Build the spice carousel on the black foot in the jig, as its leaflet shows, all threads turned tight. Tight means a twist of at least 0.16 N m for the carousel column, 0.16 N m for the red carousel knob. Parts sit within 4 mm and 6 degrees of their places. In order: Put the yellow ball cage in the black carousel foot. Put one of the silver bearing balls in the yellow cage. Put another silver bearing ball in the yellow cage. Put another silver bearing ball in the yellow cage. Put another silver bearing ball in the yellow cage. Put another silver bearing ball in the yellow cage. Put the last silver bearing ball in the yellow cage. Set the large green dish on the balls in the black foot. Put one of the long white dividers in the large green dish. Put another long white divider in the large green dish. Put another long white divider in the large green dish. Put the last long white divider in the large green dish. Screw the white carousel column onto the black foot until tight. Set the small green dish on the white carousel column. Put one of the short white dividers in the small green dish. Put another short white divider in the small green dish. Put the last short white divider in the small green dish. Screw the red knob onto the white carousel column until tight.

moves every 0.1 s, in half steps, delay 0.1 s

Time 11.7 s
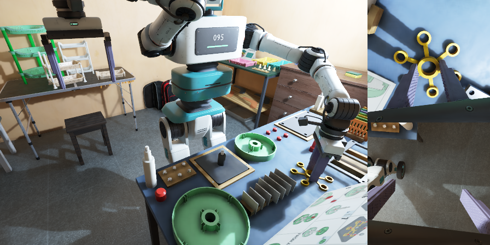C530 R431548388500600499411500455128e505493384 L618629375501600500534500594041e631543446

L488462503500496500500
L463448506500488502500e510466501
L437444510500480502500e504468496
L420448512500474500500
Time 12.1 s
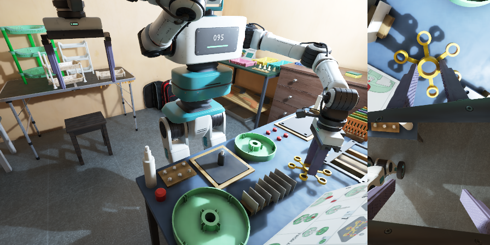C530 R431548388500600499411500455128e505493384 L612620376500600500528500596041e633538446

L412454516502472500500
L404466517502470500500
L400478516500468500500
L398484516500466502500
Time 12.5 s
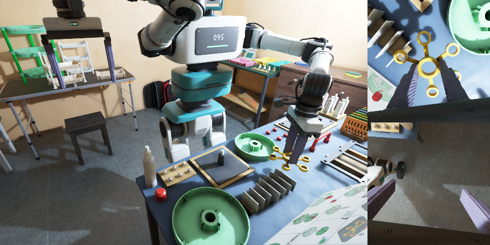C530 R431548388500600499411500455128e505493384 L592611379501600500506500600041e631534443

L398484516500466502500
L398488518500466500500
L398490518500466500500
L398492516500466502500
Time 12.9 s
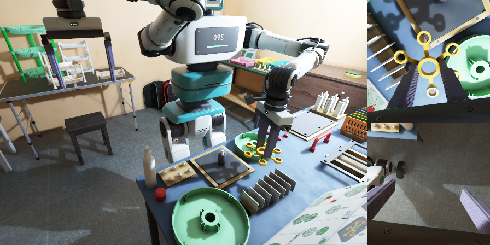C530 R431548388500600499411500455128e505493384 L569608383501600500480501598041e623533437

L400494516500466502500
L402498517500468502500
L406502515500470500500
L426504513500476500500
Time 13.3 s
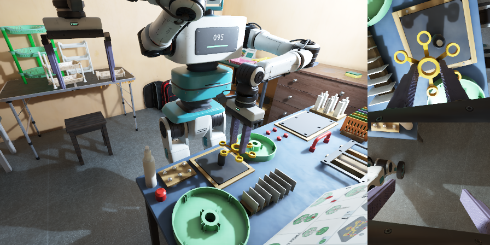C530 R431548388500600499411500455128e505493384 L547607386500600500457500590041e611534430

L451502509500484502500
L478500504500492502500
L494500501
hold
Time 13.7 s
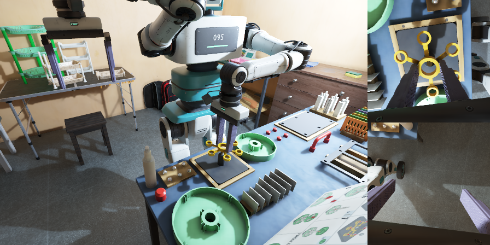C530 R431548388500600499411500455128e505493384 L538608388500600500447500585041e602535427

hold
L500518500
L498536502
L498546502
L498548500
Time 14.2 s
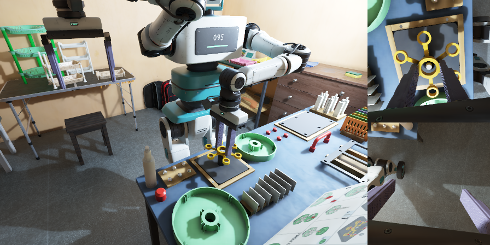C530 R431548388500600499411500455128e505493384 L538613388500600500447500585041e602537427

L500550502
L500546500
L502538500
L500526500
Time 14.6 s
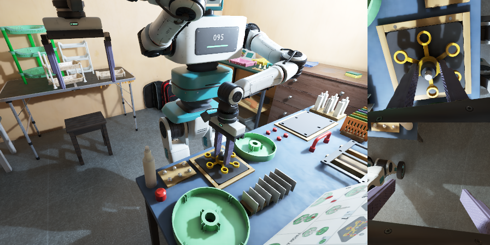C530 R431548388500600499411500455128e505493384 L538623388500600500447500585041e601543428

L500512500500500500500
L500504500
hold
hold
L500500500500500500516
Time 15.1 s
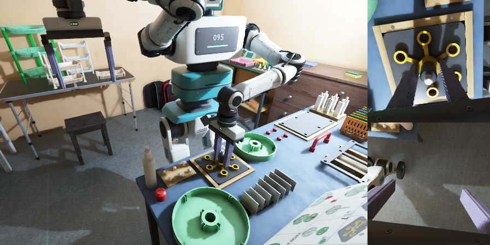C530 R431548388500600499411500455128e505493384 L538626388500600500448500585041e600544428

hold
hold
hold
hold
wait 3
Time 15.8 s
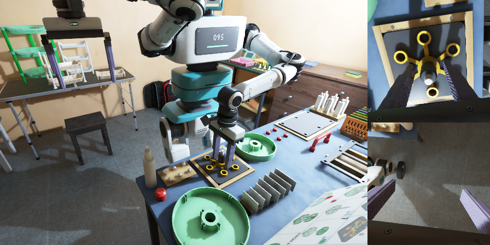C530 R431548388500600499411500455128e505493384 L538626388500600500448500585057e600544428

L502482500
L506460501
L520436506
L535424511
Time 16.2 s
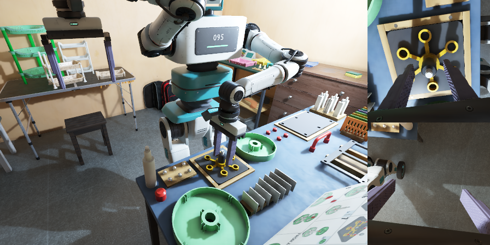C530 R431548388500600499411500455128e505493384 L539620389500600500448500585057e601542428

L561430518
L578442526
L588452529
L592458529
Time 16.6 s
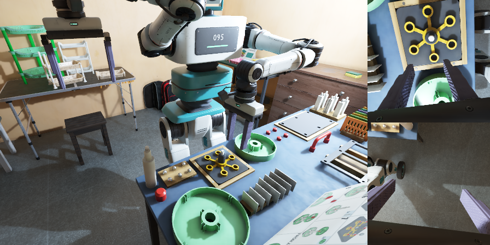C530 R431548388500600499411500455128e505493384 L553605393500600499448500585057e615534432

L594460529
L594460529
L592460529
L592460529502502498500
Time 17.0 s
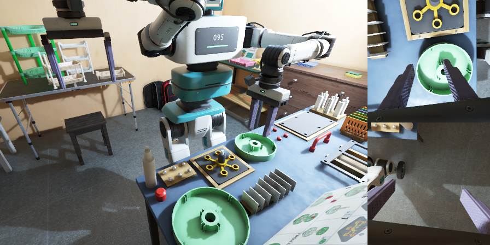C530 R431548388500600499411500455128e505493384 L573596399499600499448500585057e632529444

L593460531
L594460529
L592460529
L592460529
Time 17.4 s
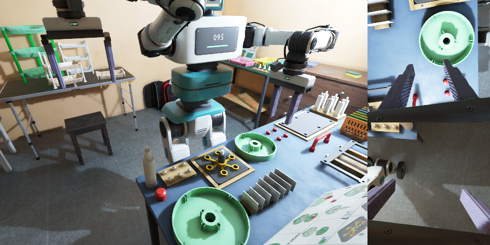C530 R431548388500600499411500455128e505493384 L594587406500600500448500586057e644524459

L592460529
L592460529e526482567
L592460529e522482566
L592460529e516488560
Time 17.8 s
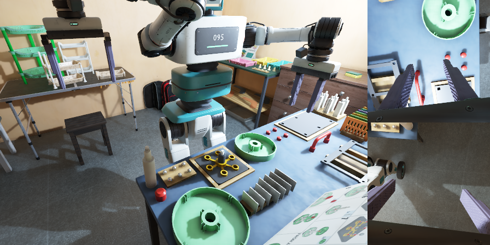C530 R431548388500600499411500455128e505493384 L614578412500600500448500586057e652521475

L592460527e513490555
L592460529
L590460529
L584464526500502500500
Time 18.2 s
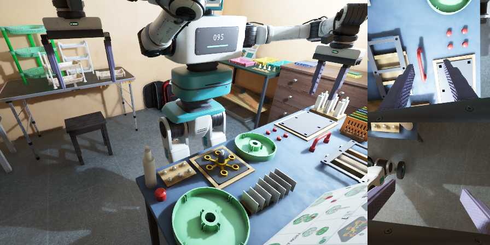C530 R431548388500600499411500455128e505493384 L635569419500600500448500586057e655519488

L564472520
L545480514
L522490506
hold
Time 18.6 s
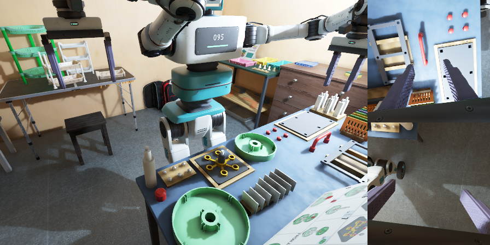C530 R431548388500600499411500455128e505493384 L647563423499600500449500586057e655518494

hold
L500502500
hold
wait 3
B499500497
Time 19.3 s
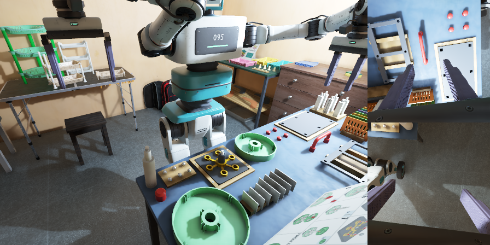C530 R431548388500600499411500455128e505493384 L648563423500600500449500586057e655518495

B499500489
B500500476
L498500498 B501500464
R498502500 B500500453
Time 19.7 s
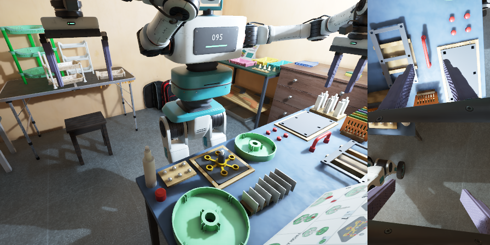C530 R426548393500600499408500460128e501493385 L644563417500600500454500589057e656518490

B500500444
L498500500 B500500436
R498500502 B500500430
B500500426
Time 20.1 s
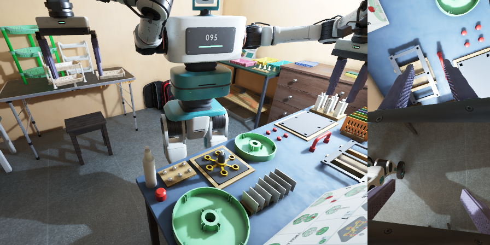C530 R411548412500600499403500477128e485493389 L630563395500600500470500596057e655518466

B500500425
B500500426
B500500429
B500500434
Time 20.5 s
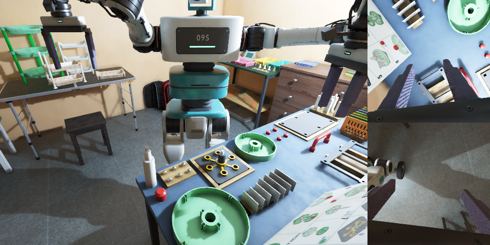C530 R397548438500600499400500500128e463493400 L606563372500600500493500600057e647518436

B500500441
B500500450
B500500460
R502500498 L502500500 B500500472
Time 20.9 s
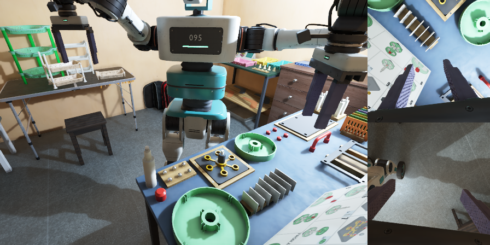C530 R391548460500600499401500517128e449493411 L586563359500600500510500599057e636518413

B500500484
R500498496 L504500500
R500498498
hold
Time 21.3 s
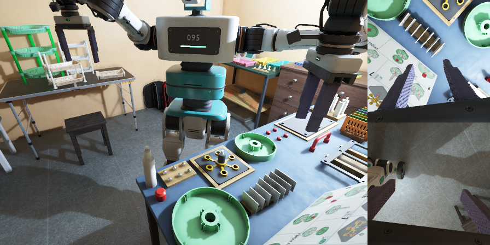C530 R390548465500600499402500521128e445493415 L581563356500600500514500599057e632518407

hold
hold
L483512504500496500471
L465528511500490500500
L444544517500484500500
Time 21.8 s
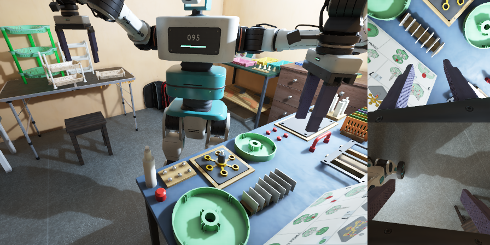C530 R390548465500600499402500521128e445493415 L580564356500600500513500599057e632518407

L426556521500480500500
L415562524500478500500
L413564526500478500500
L415566526500478502500
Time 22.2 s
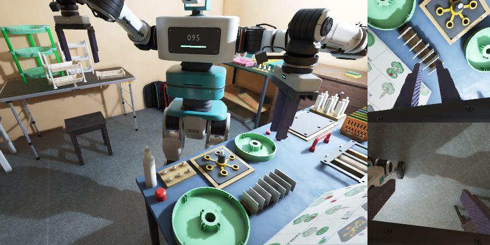C530 R390548465500600499402500521128e445493415 L564576361500600500499500600028e626521401

L415566526500478502500
L413564526500476502500e447518465
L413564526500476502500
L415564526500478500500
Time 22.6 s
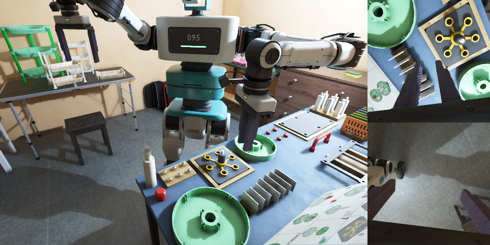C530 R390548465500600499402500521128e445493415 L545591367500600500481500598028e615526393

L415566526500478500500
L413566524498476502500
L413564524498476502500
L417562524500478502500
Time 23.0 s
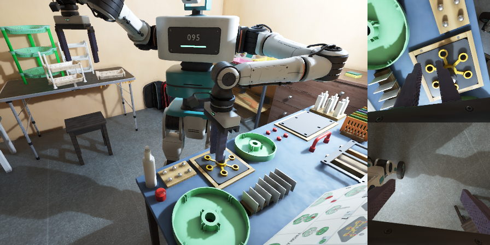C530 R390548465500600500402500521128e445493415 L526605372501600500464500593028e599533386

L421560522500480502500
L438548520500484502500
L456532514498488502500
L479516506
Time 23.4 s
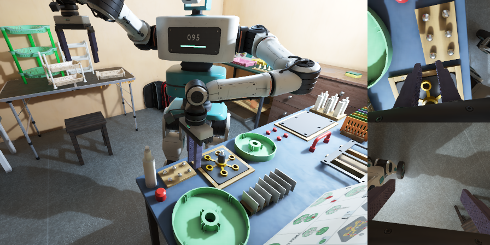C530 R390548465500600500402500521128e445493415 L509618377500600501450500587028e584541384

L494504501
L500498500500500500500
hold
L500502498
L500514498
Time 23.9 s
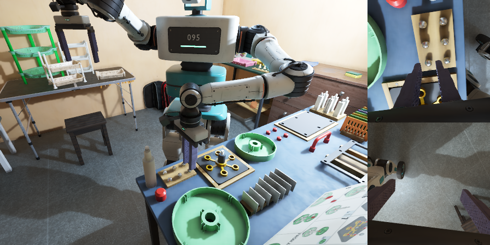C530 R390548465500600499402500521128e445493415 L507620378500600500448500585028e581543384

L500528500
L500532502
L500530502
L500518500
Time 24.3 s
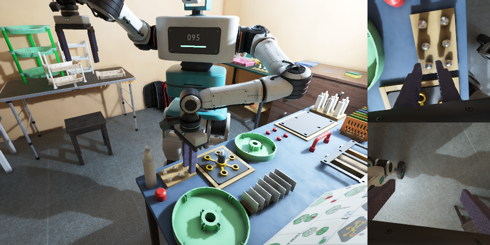C530 R390548465500600499402500521128e445493415 L507625378500600500448500585028e580545385

hold
hold
L502500500500500500479
hold
hold
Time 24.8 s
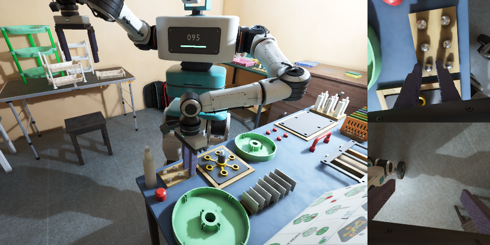C530 R390548465500600499402500521128e445493415 L507627378500600500448500585028e580546385

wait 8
L500500498
hold
hold
L500486500
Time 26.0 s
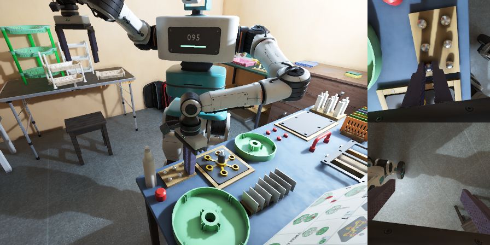C530 R390548465500600499402500521128e445493415 L507627378500600500448500585014e580546385

L504472500
L522472504
L542478506
L561484510502500500500
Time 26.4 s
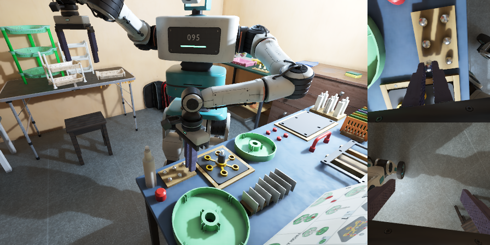C530 R390548465500600499402500521128e445493415 L509623378500600500448500585014e583544384

L573488513
L563498512
L545508508e539492510
L523520506
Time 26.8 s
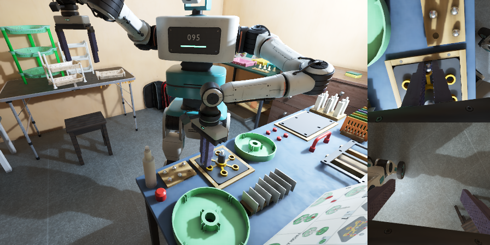C530 R390548465500600499402500521128e445493415 L523620381499600500448500585014e597542387

L506524503
L502516500
hold
hold
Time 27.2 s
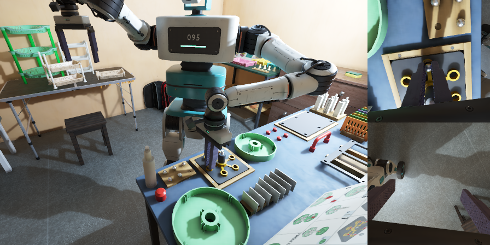C530 R390548465500600499402500521128e445493415 L526624381500600501448500585014e599543388

hold
L500500500500500500515
hold
hold
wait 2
